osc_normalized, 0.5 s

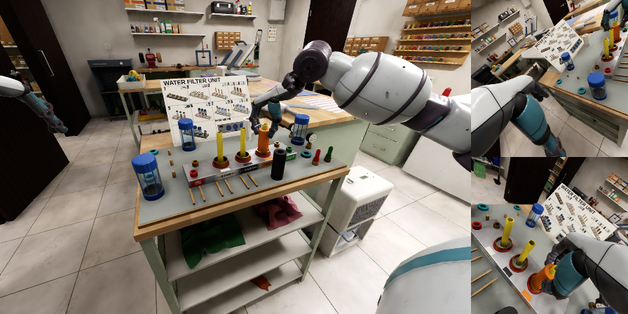R 621 -527 138, 0 -1 -100, 100 2 0, 32, tips 21 33 153, 33 84 155, 9 86 154. L 797 49 226, 0 -1 -100, -65 76 -1, 119, tips 21 14 152, 30 -130 154, 6 -130 154. Camera 245 -59 393, 64 -56 -52, -66 -75 0

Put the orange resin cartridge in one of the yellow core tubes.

[0.000, 0.000, 0.000, 0.000, 0.000, 0.000, 0.42, -0.011, -0.102, 0.023, 0.007, 0.051, 0.011, 0.002, 0.056, 0.013, 0.000, 0.000, 0.000, 0.000, 0.000, 0.000, -1.00, 0.000, 0.000, 0.000, 0.000, 0.000, 0.000, 0.000, 0.000, 0.000]
